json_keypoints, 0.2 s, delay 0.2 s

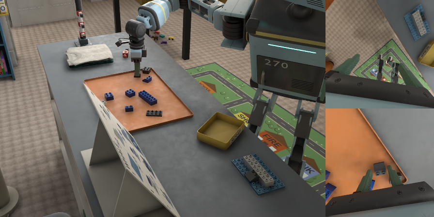R 206 -657 31, 1 0 -100, -89 -46 -1, 43. L 428 204 235, 0 0 -100, 0 -100 0, 110. Base. Camera 1453 130 780, -74 -39 -55, -46 89 0
{"right": {"points": [204.8, -657.5, 151.2, 233.7, -642.6, 31.4, 177.4, -671.7, 31.0]}, "left": {"points": [428.2, 204.4, 355.2, 428.2, 139.3, 235.3, 428.1, 269.3, 235.2]}, "base": [0.0, 0.0, 0.000]}

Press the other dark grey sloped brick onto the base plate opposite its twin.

{"right": {"points": [204.4, -657.5, 145.2, 233.5, -642.7, 25.4, 177.1, -671.8, 25.0]}, "left": {"points": [428.1, 204.5, 355.2, 428.1, 139.4, 235.3, 428.1, 269.4, 235.2]}, "base": [-0.1, 0.0, 0.000]}
